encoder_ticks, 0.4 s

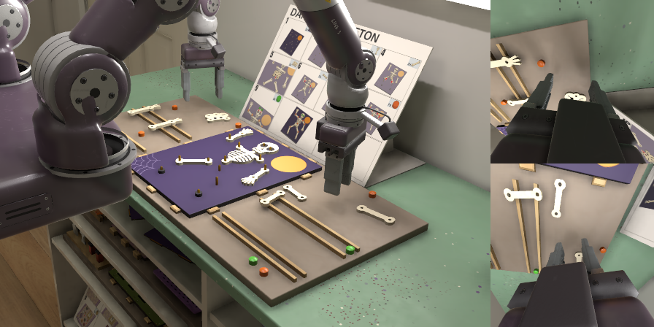R joints 6 44 18 83 1 35 -117, 509 -236 64, 0 1 -100, 94 35 0, 36. L joints 11 56 12 67 0 45 59, 560 287 58, -1 0 -100, 94 -34 -1, 71. Torso joints 711. Base. Camera -231 -925 610, 54 71 -46, 80 -60 2
2119,2549,2256,2993,2056,2444,714,36,2175,2689,2179,2812,2047,2562,2723,71,711,0,0,2048

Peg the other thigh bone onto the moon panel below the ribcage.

2198,2630,2213,2884,2047,2512,735,36,2175,2689,2179,2812,2047,2563,2723,71,711,0,0,2048
